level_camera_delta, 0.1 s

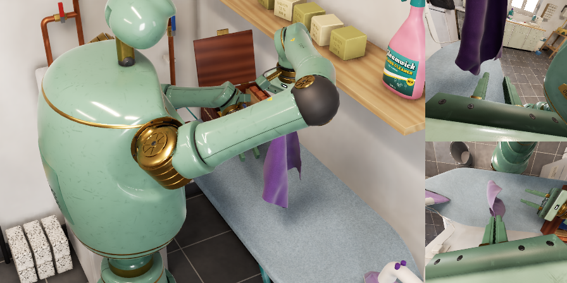R 175 817 1240, 0 100 -1, -73 1 68, 2. L 90 985 1326, 27 34 -90, -96 -1 -29, 31. Base. Camera 2016, -1 58 82, 100 1 0

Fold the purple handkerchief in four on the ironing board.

R500500500500500500502 L507500490499506499500 B500500500
